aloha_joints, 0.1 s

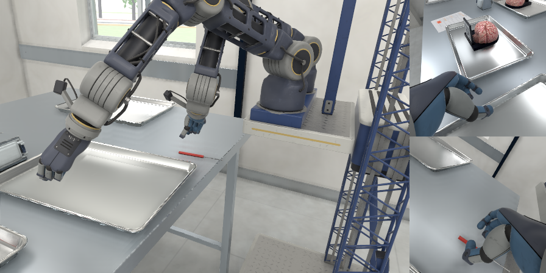R joints -53 64 34 80 123 -83 20, 454 328 69, 36 14 -92, 10 -99 -11, 17, tips 14 19 91, 14 60 92, 5 36 62, -8 34 56. L joints 54 60 -25 72 69 37 -4, 542 737 124, 58 -27 -77, 6 -93 37, 16, tips 13 -19 105, 13 -60 105, 5 -37 62, -9 -34 56. Torso joints 671. Camera 38 1111 436, 37 -84 -38, -91 -42 4
[0.939, 1.047, -0.445, 1.253, 1.206, 0.639, -0.062, 0.20, 0.013, -0.019, 0.105, 0.013, -0.060, 0.105, 0.005, -0.037, 0.062, -0.009, -0.034, 0.056, -0.924, 1.120, 0.599, 1.404, 2.145, -1.446, 0.342, 0.21, 0.014, 0.019, 0.091, 0.014, 0.060, 0.092, 0.005, 0.036, 0.062, -0.008, 0.034, 0.056, 0.671]

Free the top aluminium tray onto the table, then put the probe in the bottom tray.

[0.940, 1.048, -0.444, 1.253, 1.206, 0.639, -0.063, 0.21, 0.013, -0.019, 0.105, 0.013, -0.059, 0.105, 0.005, -0.037, 0.062, -0.009, -0.033, 0.056, -0.945, 1.178, 0.621, 1.389, 2.152, -1.507, 0.330, 0.20, 0.014, 0.018, 0.090, 0.015, 0.056, 0.092, 0.005, 0.036, 0.062, -0.008, 0.034, 0.056, 0.672]
